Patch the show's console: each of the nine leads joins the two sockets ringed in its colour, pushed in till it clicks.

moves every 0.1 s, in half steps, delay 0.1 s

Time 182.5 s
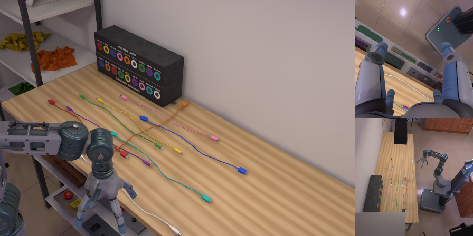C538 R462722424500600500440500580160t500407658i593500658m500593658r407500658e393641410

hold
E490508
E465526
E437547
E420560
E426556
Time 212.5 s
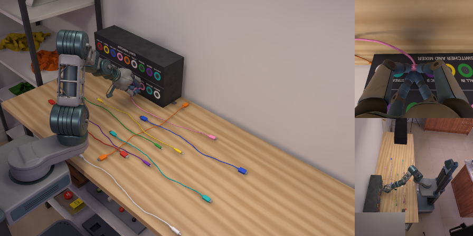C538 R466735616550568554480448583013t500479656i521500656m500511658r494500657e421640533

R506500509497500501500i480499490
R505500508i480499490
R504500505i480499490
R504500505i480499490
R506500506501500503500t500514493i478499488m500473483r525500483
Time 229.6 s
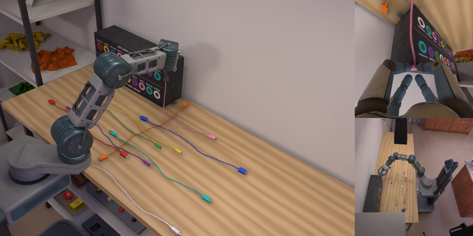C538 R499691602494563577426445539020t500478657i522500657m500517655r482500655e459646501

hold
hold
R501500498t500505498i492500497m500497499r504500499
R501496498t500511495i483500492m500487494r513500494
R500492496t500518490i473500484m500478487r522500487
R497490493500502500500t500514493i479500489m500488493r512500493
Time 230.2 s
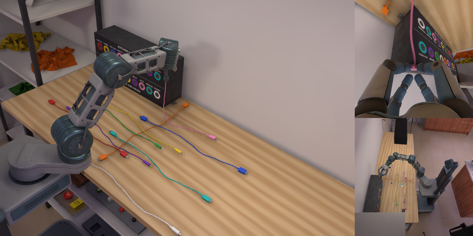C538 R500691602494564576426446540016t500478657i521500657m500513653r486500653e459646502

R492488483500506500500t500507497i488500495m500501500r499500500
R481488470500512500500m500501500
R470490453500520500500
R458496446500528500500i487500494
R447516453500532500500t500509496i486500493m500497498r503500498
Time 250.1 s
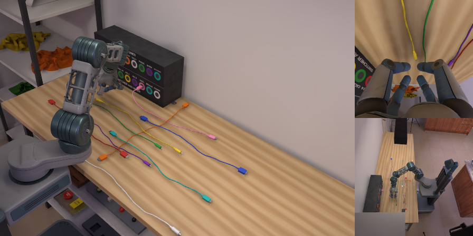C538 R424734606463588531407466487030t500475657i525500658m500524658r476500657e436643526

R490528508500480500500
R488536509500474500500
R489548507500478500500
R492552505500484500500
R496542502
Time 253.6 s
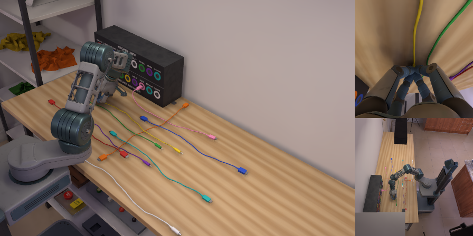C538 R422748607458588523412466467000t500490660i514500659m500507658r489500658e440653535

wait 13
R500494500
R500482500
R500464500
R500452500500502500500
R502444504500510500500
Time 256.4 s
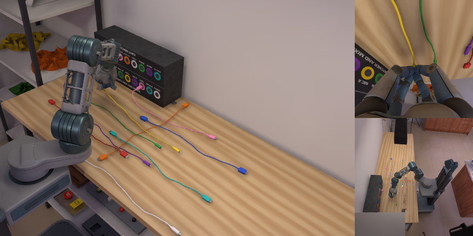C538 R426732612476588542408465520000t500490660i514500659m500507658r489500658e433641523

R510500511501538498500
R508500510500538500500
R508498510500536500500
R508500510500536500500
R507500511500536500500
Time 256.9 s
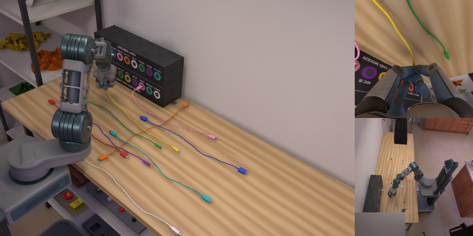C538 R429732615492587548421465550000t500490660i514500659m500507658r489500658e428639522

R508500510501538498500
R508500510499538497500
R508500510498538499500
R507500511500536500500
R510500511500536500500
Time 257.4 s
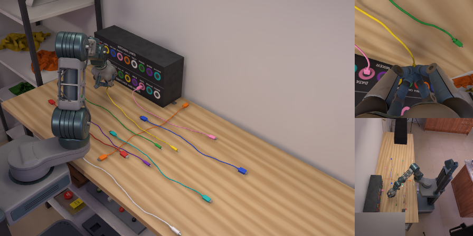C538 R432732618509588547442466574000t500490660i514500659m500506658r489500658e422638524

R510500511500536500500
R510500511500538500500
R507502511501538498500
R510502511499538497500
R511502513498536499500
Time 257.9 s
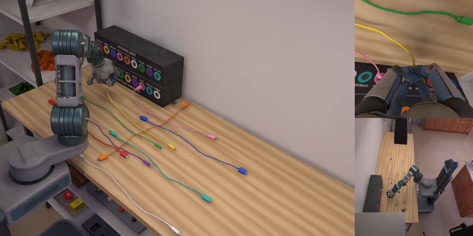C538 R435732620523587543468465588000t500490660i514500659m500506658r489500658e417639531

R515502518500536500500
R520502524500534500500
R529506534500524500500
R534510540501514498500
R531508533
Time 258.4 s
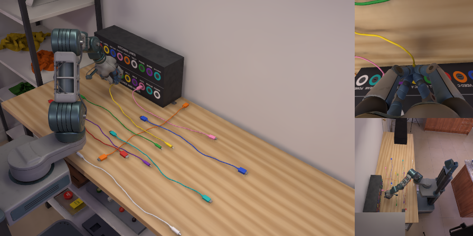C538 R441734627535588533497466594000t500490660i514500659m500506658r489500658e413643541

R519504523
R510502511
hold
hold
hold
hold
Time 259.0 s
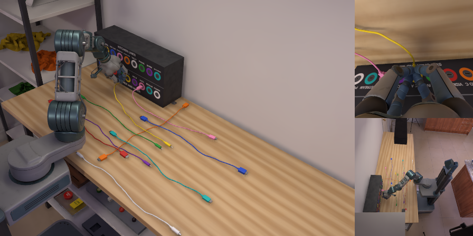C538 R445735631536587533497466594000t500490660i514500659m500506658r489500658e414646546

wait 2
R504496505499502502500
R508494510498504503500
R509498512
R507498511
R506498509503500495500
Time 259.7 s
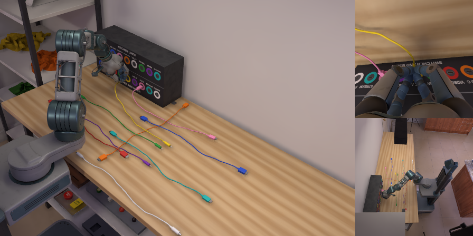C538 R446734632535588532500466594000t500490660i514500659m500506658r489500658e415647548

R507500507507500493500
R505500508508500491500
R506498506507500493500
R502500504505500496500
R501498503504500498500
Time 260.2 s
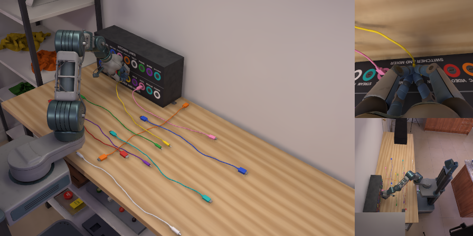C538 R448734634540585535498463593000t500490660i514500659m500506658r489500658e414648549

hold
hold
Rt500523486m500473482
Rt500514490i478500486m500483488r518500488
Rt500498496i496500494m500503496r500500496
Rt500486498i509500498m500517499r487500499
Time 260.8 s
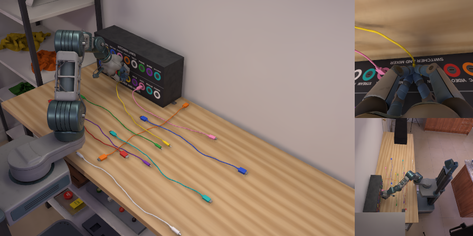C538 R448734634541584536497462592000t500490660i514500659m500507658r489500658e413647548

Rt500485499i511500499m500518501r486500500
Ri511500501
Rt500496500
Ri502500500
hold
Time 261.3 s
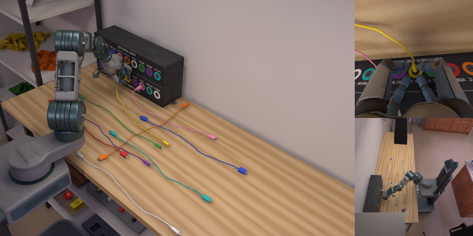C538 R448734634541584536497461592030t500474657i526500658m500523657r475500657e413647548

Rm500503500
R502498501m500504500
Rm500504501
hold
R500498500m500505502
hold
R500500500502498497500
R500502500507496493500m500505502
R500504500513496487500
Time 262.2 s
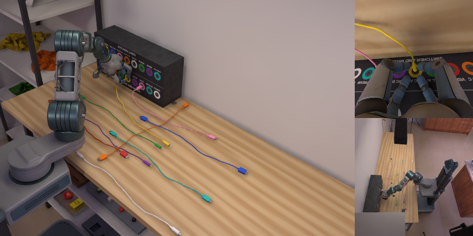C538 R448733634542583538495460592031t500474657i526500657m500524657r474500657e413647548

R498504499519494481500m500505502
R497506498522492479500m500505502e489504487
R498510496524490477500m500505502
R500510496524490477500
R499508497521492480500
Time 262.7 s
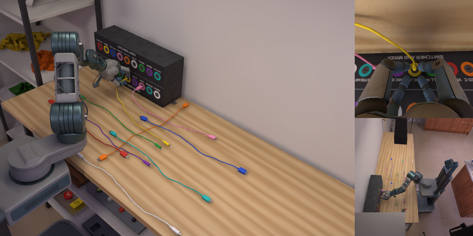C538 R448735634552565555481447582034t500474657i526500657m500527658r474500657e410648545

R498506499516494486500
R498504499511496490500m500499499
R498502499506498494500m500497499
hold
hold
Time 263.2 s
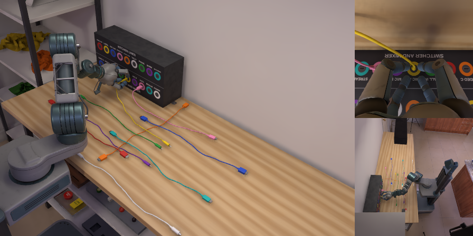C538 R447735634556553564471440575034t500474657i526500657m500527658r474500657e408650547

R501502498500500500500m500498499
hold
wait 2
R502500501t500504500i495500500m500495500r504500500
hold
R500502500t500504500i495500500r504500500
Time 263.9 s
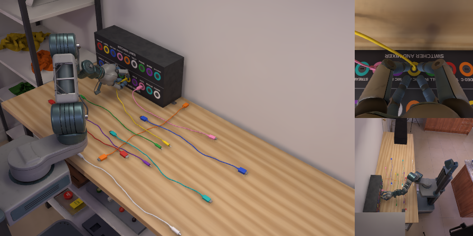C538 R448736634556553564471440575027t500477657i524500657m500523657r476500657e408650547

Rt500505500i495500500m500495500r504500500
Ri495500500m500495500r504500500
Rt500499500i500500499m500495500r504500500
Ri501500499m500495500r505500500
Rm500495500r505500500
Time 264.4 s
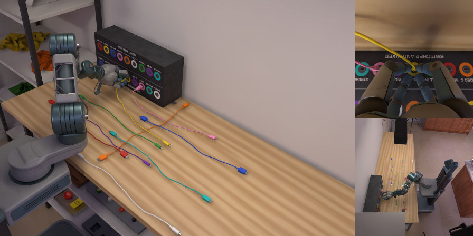C538 R447736634556553564471440575018t500479658i520500658m500516657r482500657e407650547

Rm500495500r505500500
Rm500495500r505500500
Rm500495500r505500500
Rm500495500r505500500
Rm500495499r506500499
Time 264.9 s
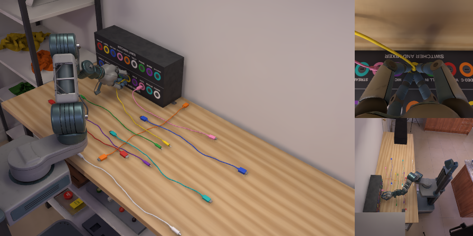C538 R448736634556553564471440575013t500478657i521500657m500510659r488500658e408650547

Rt500501500i499500500m500497499r503500499
Rt500510496i486500494m500484491r516500491
Rt500518490i474500485m500471480r528500480
Rt500522487i468500479m500464472r535500473
R500498500m500466473
R500498500t500519489
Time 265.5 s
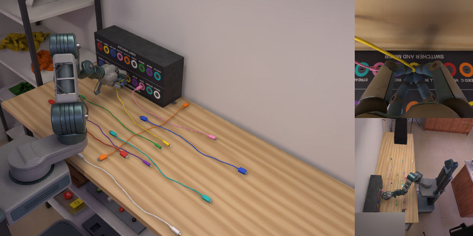C538 R447736634556553564471440575005t500483655i517500656m500507658r490500657e408651547

hold
hold
R500500500
hold
hold
R500502500
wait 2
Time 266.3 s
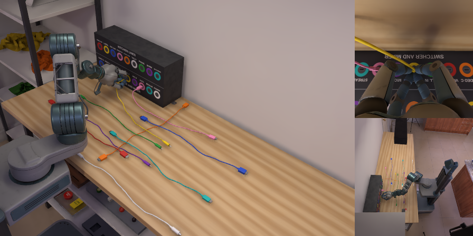C538 R447736634556553564471440575005t500483655i517500656m500507657r491500657e407651547

R502500501
hold
R504502505503500499500
R506502509505500496500
R510500511506500494500
R512502515506500494500
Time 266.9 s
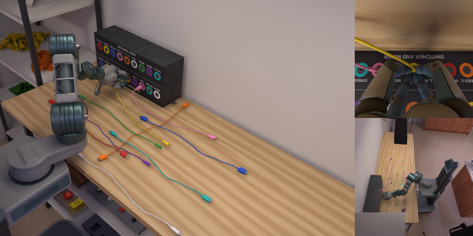C538 R448736635557551565470439574005t500483655i517500655m500507657r491500657e407652548

R516502517508500495500
R516502517508500495500
R516500517508500495500
R518502520508500495500
hold
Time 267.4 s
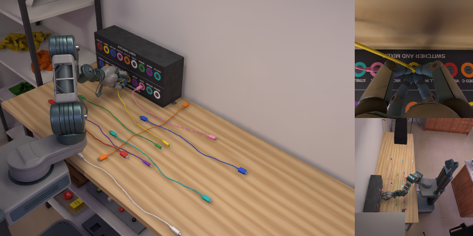C538 R448737636558546567468438571005t500483655i516500655m500507657r490500657e406654550

hold
R514500516t500515493i477500487m500474482r526500482
R510500511t500505498i492500496m500491495r510500495
R507500504t500499500i501500500m500501500r499500500
R503502502t500497500i503500500m500503500r497500500
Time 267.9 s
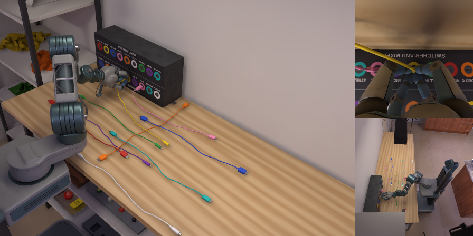C538 R448736636559545567467437570007t500482655i518500655m500508658r489500658e406654551

R503502499t500496500i504500500m500504499r496500499
R501502498501500498500t500490501i509500501m500516499r487500499
Rt500490501i511500501
Rt500496501i506500501r490500500
Rt500502501i499500501m500507501r492500501
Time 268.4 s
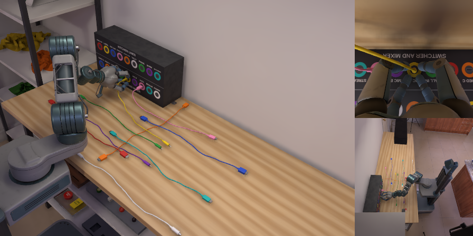C538 R449737636559544568467437570031t500471656i528500657m500522657r478500657e405655551

Rm500505501r493500501
Rm500505501
R497496498m500505501
R492490490r495500501
R484482481495500504500r497500501
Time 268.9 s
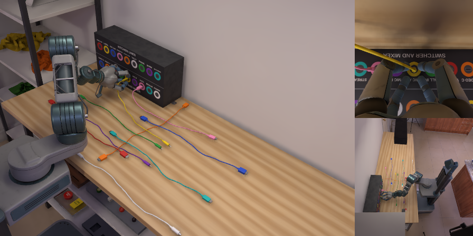C538 R448736635559544568467436570033t500474657i526500657m500526657r473500657e405655551

R478476475490500508500m500499500r501500500
R474468470482498515500m500498500r503500500
R471464466477496519500
R468468469478486517500r502500500
R466478472479476515500i499500500m500499500
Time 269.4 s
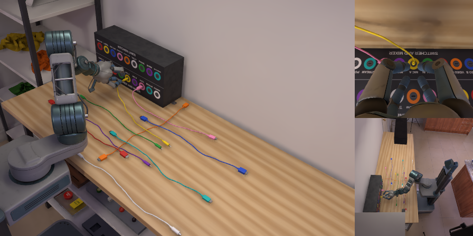C538 R441729628552558563472443577034t500474657i526500657m500527658r473500657e407644539

R467486477484468511500m500499500r501500500
R469492481488464509500
R471498487490462505500
R474500489491462504500i499500500m500499500r501500500
R474500489491462504500t500503499i495500498m500494498r505500498
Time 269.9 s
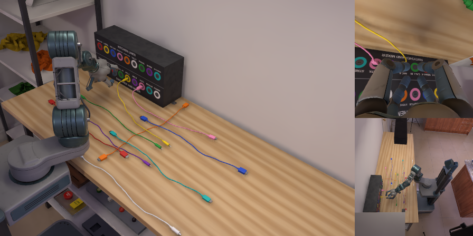C538 R432727623527570566453450572033t500474657i525500657m500526657r474500657e415637525

R474500489491462504500t500501500i501500500m500499500r501500500
R474500489492462502500i501500500
R473500491492464502500i501500500m500501500r499500500
R473500491492464502500i501500501m500501501r499500501
R471502489490462501500m500501500
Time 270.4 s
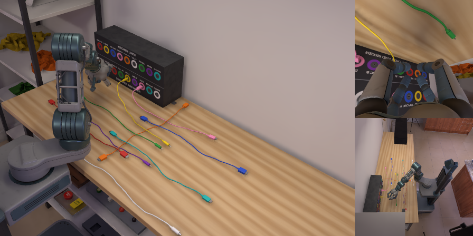C538 R424727620503575566432454556030t500475657i524500657m500524657r476500657e421636518

R472502488491462499500
R472500488491464499500
R472500488491464499500
R472502488491464499500
R471502489492462498500
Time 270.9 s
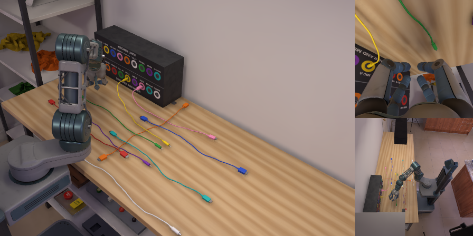C538 R416727617483581557415458534031t500475657i525500658m500525657r475500658e425637518

R471500489492462498500
R470502488492464498500
R470502488493464496500
R470502488493464496500
R471506489493464496500
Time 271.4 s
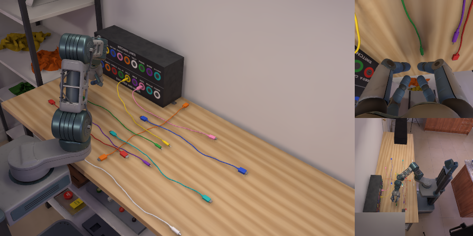C538 R407728613469585543407463506031t500475657i525500658m500525657r475500658e426639522

R474512493493470496500
R476518497496476495500
R481522500
R489522503500496500500
R496514502
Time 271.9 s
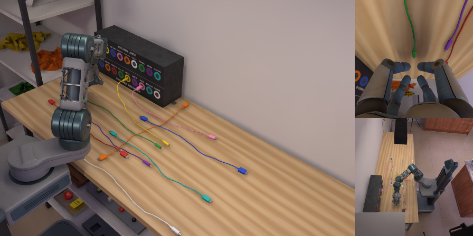C538 R401732612464587532407466488031t500475657i525500658m500525657r475500658e426641529

R499506502
hold
R500500500
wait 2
R497512501
R495524504
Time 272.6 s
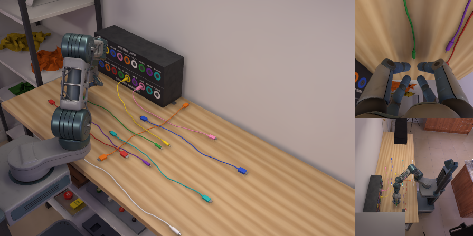C538 R401734612463587532407466487031t500475657i525500658m500525657r475500658e426642530

R491540506
R491548506
R495548504
R499544502
R500532500
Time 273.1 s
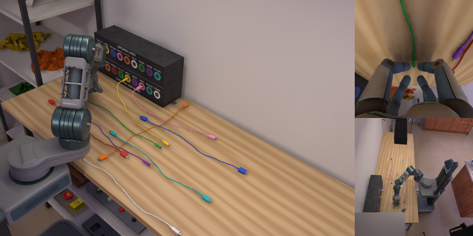C538 R399745614463587532407466487031t500475657i525500658m500525657r475500658e425645535

R500518500
R500506500
R500504500
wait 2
R500500500
R502498501t500499501
R503498499
Ri502500500
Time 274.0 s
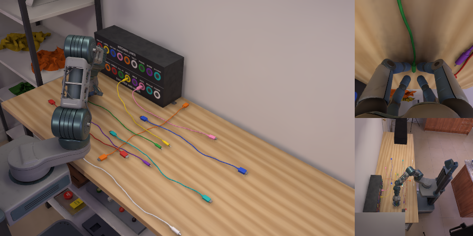C538 R399748614463587532407466487030t500475657i524500657m500525657r475500658e425647537

Rt500505500i495500500m500496500r506500499
hold
Rt500506500m500496500r506500500
Rt500505500i495500500m500496500r505500500
Rt500505500i495500500m500496500r505500500
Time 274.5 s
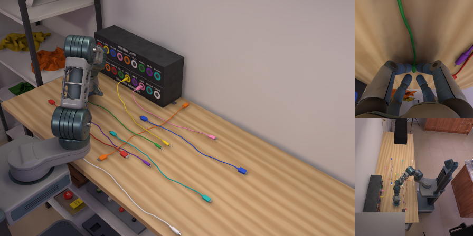C538 R399748614463587532407466487021t500481658i520500658m500521657r481500657e425647537

Rt500506500i495500500m500496500r505500500
Rt500506500i494500500m500496500r505500500
Rt500506499i494500499m500496500r505500500
Rt500507499i493500499m500496500r505500500
R500500500t500507499i492500499m500495500r505500500
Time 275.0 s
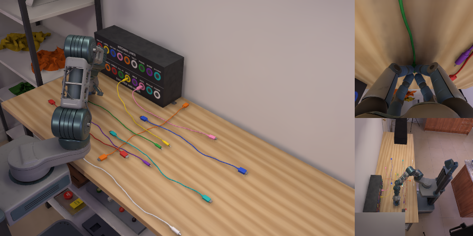C538 R399748614463587532407466487009t500487658i515500659m500515657r488500658e425647537

Rt500502498i492500498m500495500r506500499
Rt500501498i491500498m500495500r506500499
Rt500502498m500494500
Rm500493499
Rt500510495i485500492m500489493r513500493
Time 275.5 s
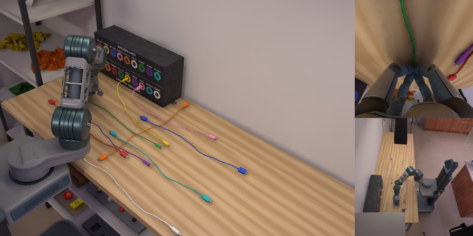C538 R399747613463587532407466487006t500486659i512500660m500512659r490500659e426647537

Rt500516491i476500485m500479486r523500486
Rt500521487i468500478m500472480r530500479
Ri469500478m500473481
R500502500t500519489i472500481m500477484r525500483
Rt500514493i480500488m500485491r517500490
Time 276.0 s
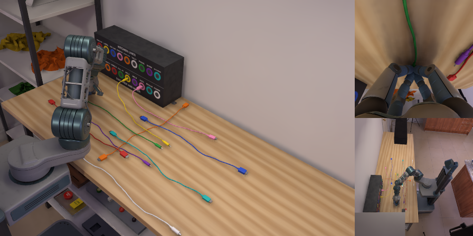C538 R399748614463587532407466487004t500486659i511500659m500510658r492500658e426647537

Rt500513494i482500490m500486492r515500491
Rt500515492i479500488m500483490r518500489
Rt500517491i477500486m500480488r521500487
Rt500518490i474500484m500478486r523500485
Rt500520488i472500481m500476484r526500482
Rt500522487i469500479m500473482r528500480
hold
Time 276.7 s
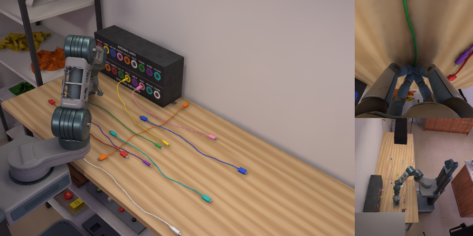C538 R399748613463587532407466487005t500486659i511500659m500510657r492500658e425647537

hold
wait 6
R500494500
R500484500
R500466500t500519489i473500482m500477485r524500484
R502452501t500514493i480500489m500484491r516500490
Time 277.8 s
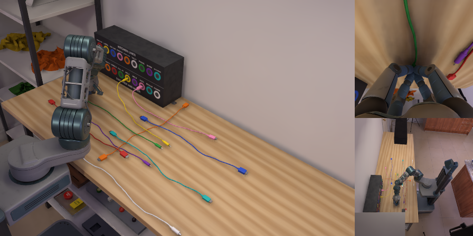C538 R399746614463587532407466487005t500486659i511500659m500510657r492500658e425646536

R506444506500508500500t500512494i483500491m500488493r513500492
R511444509498518499500
R517458510500528500500r514500492
R520476513500534500500t500513493i482500489m500485492r515500491
R524490515500536500500t500512494i483500490m500487493r514500492
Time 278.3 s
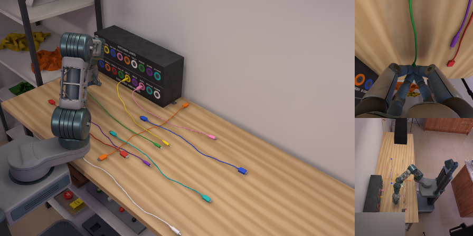C538 R402733615468587536406466499005t500486659i512500660m500511658r492500658e424641530

R522494518500536500500t500513493i482500489m500486492r515500491
R521496515500536500500t500512494i483500491m500487493r514500492e494500491
R521496515500536500500
R524498515500538500500
R523498516500538500500
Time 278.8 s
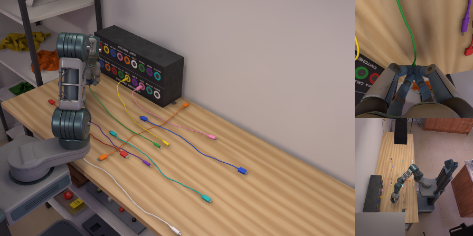C538 R408731619481587545411465530005t500486659i512500659m500511658r492500658e422640527

R521500515501536498500
R524500515501536498500
R521500515500536500500
R521500515500536500500
R523502516500536500500
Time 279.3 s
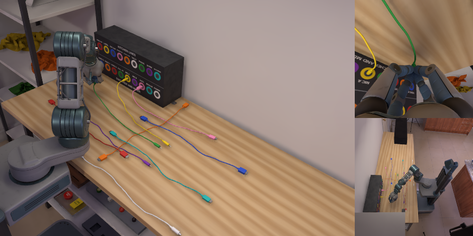C538 R415731624497587549426465558005t500486659i512500659m500511658r492500658e419640529

R523502516498536499500
R523504516498538499500
R523502516501538498500t500513493i482500489m500485492r515500491
R523502516501536498500t500512494i483500491m500487493r514500492
R525504517501536498500
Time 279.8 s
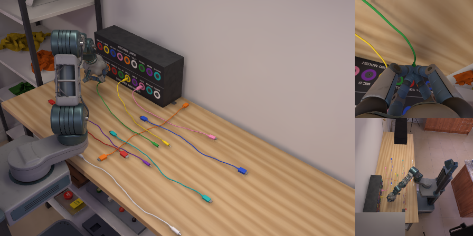C538 R421732628513588546450466579005t500486659i512500659m500511658r492500658e415641534

R529506525500536500500
R533508530500534500500
R538508537500524500500
R537508539501512498500t500513494i482500490m500485492r515500491
R530506532t500512494i483500491m500487493r514500492
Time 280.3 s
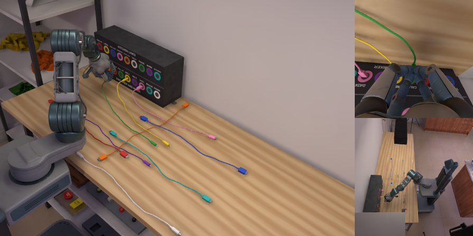C538 R430734635526588540476466591005t500486659i512500659m500511658r492500658e412645544

R520506521
R509502512500500500500
hold
hold
hold
